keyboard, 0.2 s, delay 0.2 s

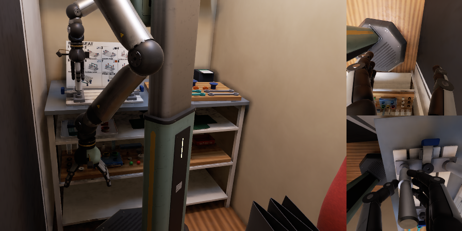R -458 362 1425, -1 100 1, -33 -1 94, 26, tips 0 -20 144, 23 15 145, 0 24 147, -23 13 145. L -279 630 920, -1 100 -2, -96 -1 -29, 126, tips 0 76 145, 23 -74 147, 0 -74 147, -23 -74 147. Base. Camera 1301, 2 35 94, 100 -6 0

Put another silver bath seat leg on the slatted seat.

R> f5 s1 x15
